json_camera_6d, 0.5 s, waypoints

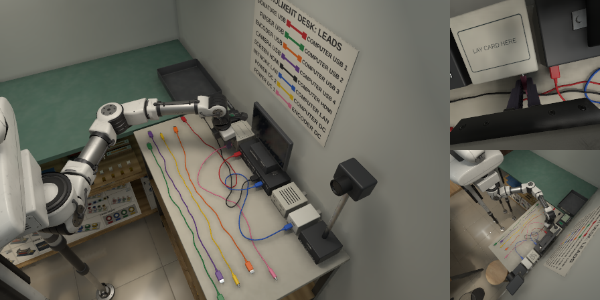R 10 -23 1277, 16 59 79, 45 67 -59, 10. Base. Camera 976, 1 -66 -75
{"arm": {"position": [0.010, -0.023, 1.277], "rotation": [0.881, -0.446, 0.156, 0.446, 0.675, -0.588], "gripper": 0.010}, "base": [0.000, 0.000, 0.000]}

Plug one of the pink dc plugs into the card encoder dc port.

{"arm": {"position": [0.023, -0.028, 1.281], "rotation": [0.881, -0.447, 0.155, 0.446, 0.675, -0.588], "gripper": 0.000}, "base": [0.000, 0.000, 0.000]}
